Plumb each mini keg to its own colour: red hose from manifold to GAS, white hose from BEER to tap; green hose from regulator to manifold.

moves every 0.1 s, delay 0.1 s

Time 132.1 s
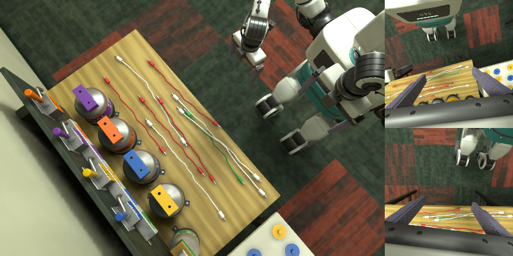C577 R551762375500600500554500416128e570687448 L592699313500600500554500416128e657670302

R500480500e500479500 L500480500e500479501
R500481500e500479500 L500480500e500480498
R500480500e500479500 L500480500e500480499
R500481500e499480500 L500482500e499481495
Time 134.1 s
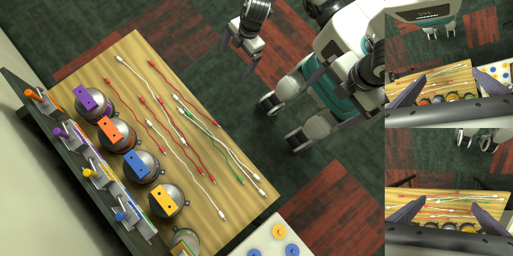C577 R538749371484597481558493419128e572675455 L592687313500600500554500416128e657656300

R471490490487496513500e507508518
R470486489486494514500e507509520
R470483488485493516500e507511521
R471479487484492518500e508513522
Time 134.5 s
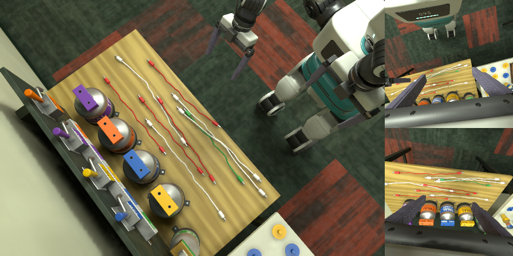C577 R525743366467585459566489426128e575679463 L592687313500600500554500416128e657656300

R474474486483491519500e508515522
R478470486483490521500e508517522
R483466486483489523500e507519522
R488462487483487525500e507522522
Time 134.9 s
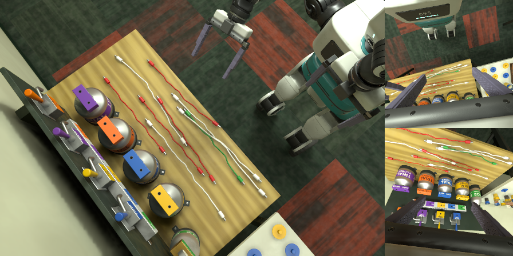C577 R515730360453558433580495440128e578687473 L592687313500600500554500416128e657656300

R495458488483485528500e506526521
R502455490484484532500e505530520
R508456494487484535500e503532518
R512462498491486537500e501533515
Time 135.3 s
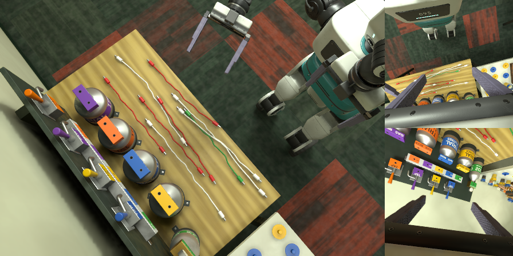C577 R515711356454517413588524459128e580699482 L592687313500600500554500416128e657656300

R514469500494488538500
R518477500497489539500e497532508
R522482498498490539500e494534506
R529486495499490541500e492531502
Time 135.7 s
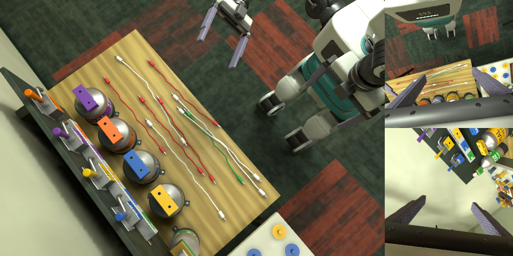C577 R523700355469488406566569470128e579712486 L592687313500600500554500416128e657656300

R536491492500489542500e491526499
R545497489500487541500e489524497
R553504488500485541500e487521494
R559512488500483542500
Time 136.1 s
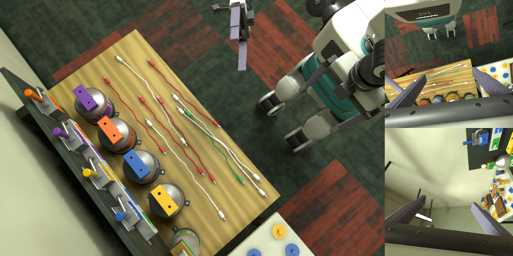C577 R543698351500477403516596477128e575723484 L592687313500600500554500416128e657656300

R561522490501481542500
R561531492501480542500e483515487 Le500500499
R558540495502479542500e481511485
R556550499503477543500e480508483
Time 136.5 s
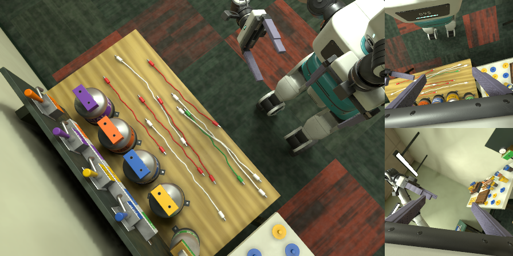C577 R566708348534487407468592476128e570728481 L592687313500600500554500416128e657656300

R546557503504477540500e481505484
R536559508505478539500e483503483
R526561511506478538500e482500481
R516562514507478536500e483496482
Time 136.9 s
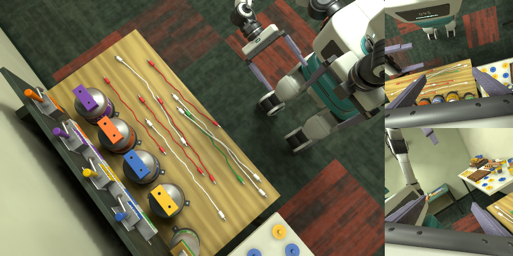C577 R586737351563528428428556459128e560731472 L592687313500600500554500416128e657656300

R506560517507478535500e484494481
R496556520508479533500e486493482
R487551521509481531500e487491484
R480545522510482530500e490488484
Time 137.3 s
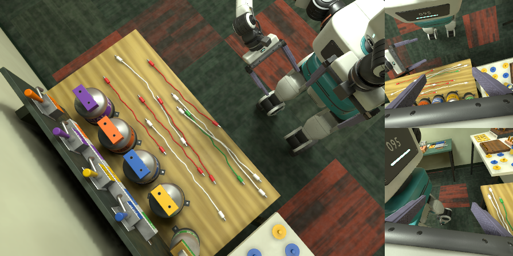C577 R585762359558567453424523439128e554728465 L592687313500600500554500416128e657656300

R474538521510483528500e490489485
R470531521510485526500e492489486
R468525520511486523500e492488486
R468519519510488521500e494488487
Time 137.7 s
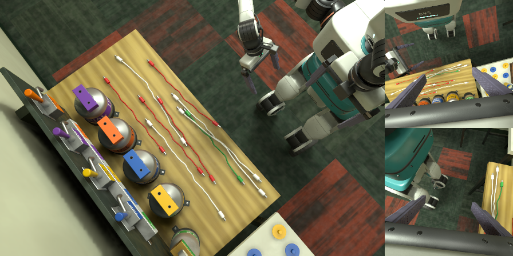C577 R574775367538589474434506425128e551724460 L592687313500600500554500416128e657656300

R469513517509490519500e496488490
R471509515509491517500e496489491
R474505513508492515500
R477502511507494512500
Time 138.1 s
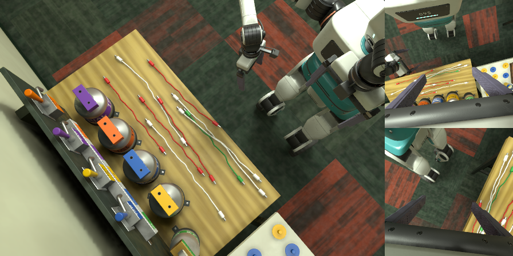C577 R561781374515599491446501416128e549719456 L592687313500600500554500416128e657656300

R481501509506496510500
R486500506504497507500e499493496
R491500504502498505500
R495500502501499503500
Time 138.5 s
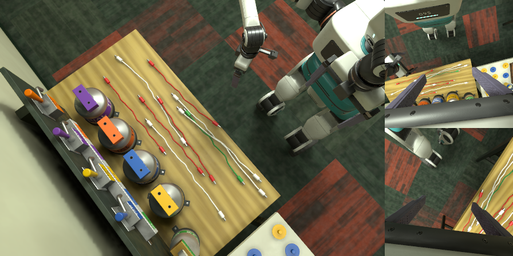C577 R553781378501600499452500413128e548716453 L592687313500600500554500416128e657656300

hold
hold
hold
B500500495
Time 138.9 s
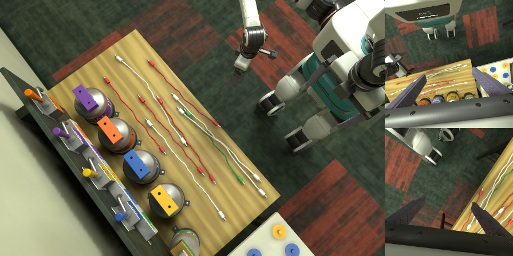C577 R553781378500600500452500412128e548716453 L592687313500600500554500416128e657656300

B500500486
B500500474
R500500501 L499500501 B500500462
B500500452
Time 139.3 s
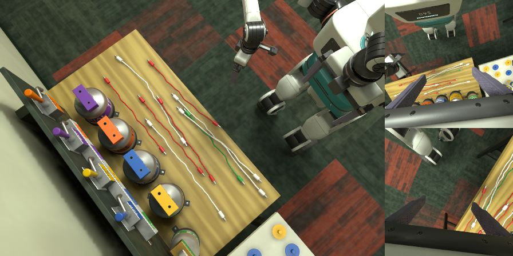C577 R553781384500600500447500415128e552716458 L589687316500600500549500413128e654656300

B500500443
L500500501 B500500436
R500500501 B500500431
B500500427
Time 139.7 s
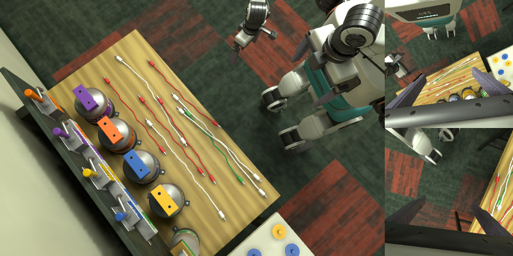C577 R557781407500600500430500428128e573716480 L578687333500600500530500405128e637656304

B500500424
B500500424
B500500426
B500500430
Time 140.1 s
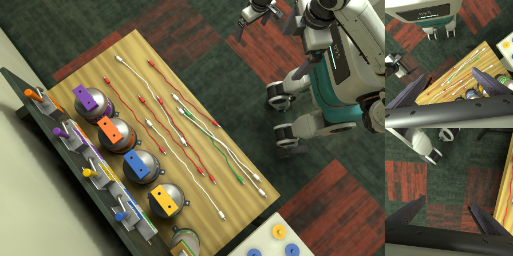C577 R565781427500600500417500444128e593716494 L571687351500600500510500400128e625656309

B500500435
B500500442
B500500451
R500500499 B500500461
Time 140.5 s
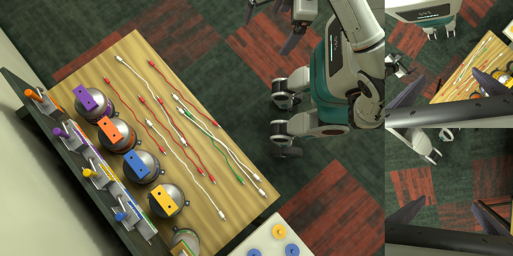C577 R577781445500600500408499461128e618716506 L568687369500600500491500400128e612656318

B500500472
L500500499 B500500483
R499500499 B501500494
B508500500
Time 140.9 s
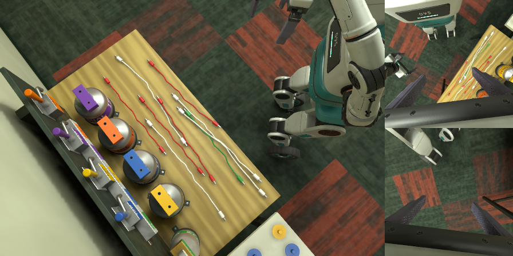C577 R583781451500600500405500468128e630716509 L568687376500600500483500401128e607656322

L499500499 B518500501
B530500501
B540500500
B549500500
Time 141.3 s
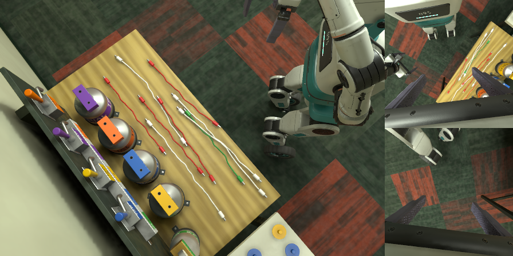C577 R570781452499600500405499468128e618716511 L556687377499600500483500401128e595656324

B556500500
B561500500
B564500500
B565500500
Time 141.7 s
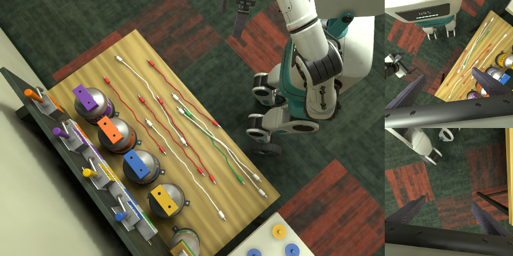C577 R544781457500600500405500468128e592716515 L529687382500600500483500401128e569656329

B563500500
B560500501
B555500501
B547500500
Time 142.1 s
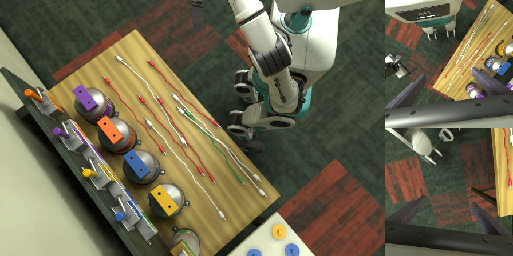C577 R517781461500600500405500468128e565716520 L503687386500600500484500401128e542656333

B538500500
B529500500
B518500500
hold
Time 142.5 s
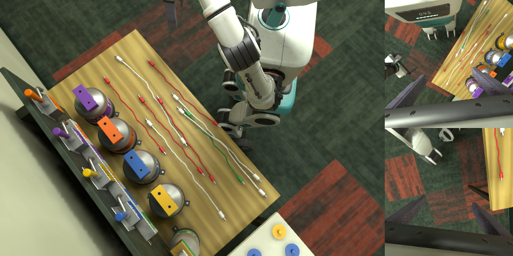C577 R504781464500600500405500468128e552716522 L489687389500600500484500401128e529656335

B501500506
B500500517
B500500529
L498501499 B500500540
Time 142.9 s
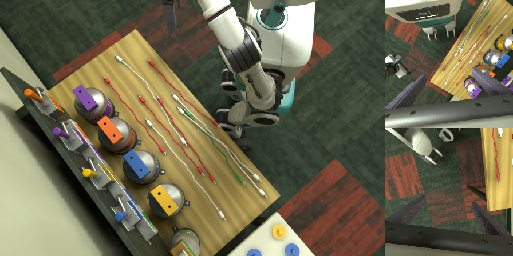C577 R501781460500600500407500463128e545716520 L490687384500600500488500401128e532656333

R500499499 B500500550
R500499499 B500500559
R499500499 L500500499 B501500566
B501500571
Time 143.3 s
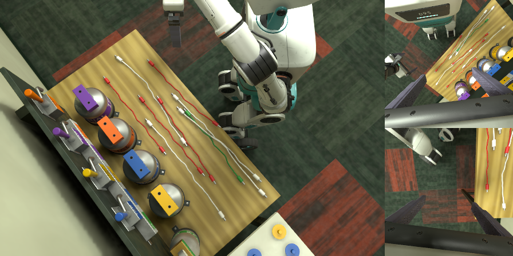C577 R489781444500600500415500447128e522716512 L492687368500600500506500400128e542656324

B500500575
R500500500500499500500 B500500576
B500500575
R500500500500500500500 L500500500 B500500573
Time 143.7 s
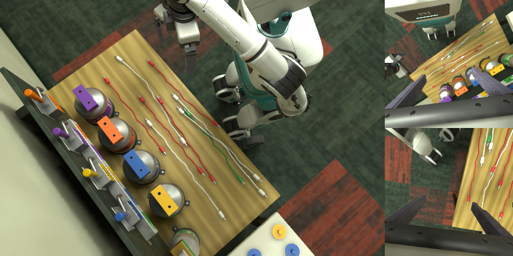C577 R479781421500600500430500428128e496716494 L500687347500600500529500404128e558656317

B500500569
B500500563
B500500555
R500500501 B500500545
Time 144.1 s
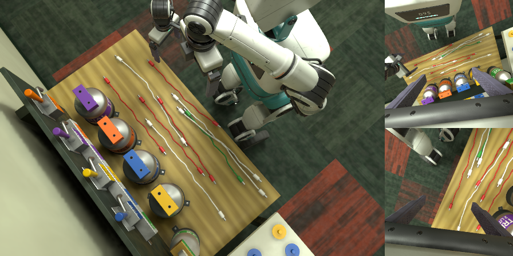C577 R475781400500600500445500416128e477716475 L509687331500600500547500412128e573656313

B500500535
R500500501 B500500524
L499500501 B500500512
R500500501 B505500503
